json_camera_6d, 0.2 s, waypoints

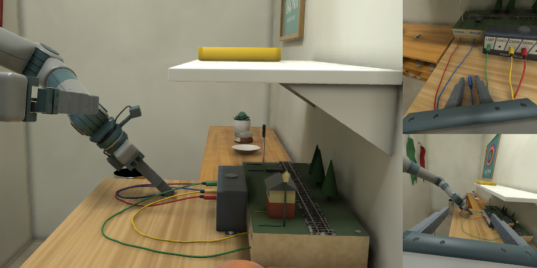R -211 -45 610, 19 -3 98, 98 9 -19, 128. L -88 136 1137, 64 68 36, 34 17 -92, 32. Camera 1135, 1 -98 -18
{"right": {"position": [-0.211, -0.045, 0.610], "rotation": [0.086, -0.995, -0.042, 0.978, 0.092, -0.188], "gripper": 0.128}, "left": {"position": [-0.088, 0.136, 1.137], "rotation": [0.686, -0.717, 0.121, 0.341, 0.170, -0.924], "gripper": 0.032}}

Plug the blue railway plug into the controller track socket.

{"right": {"position": [-0.211, -0.045, 0.610], "rotation": [0.085, -0.995, -0.042, 0.978, 0.091, -0.188], "gripper": 0.128}, "left": {"position": [-0.089, 0.137, 1.136], "rotation": [0.686, -0.717, 0.121, 0.341, 0.170, -0.924], "gripper": 0.000}}
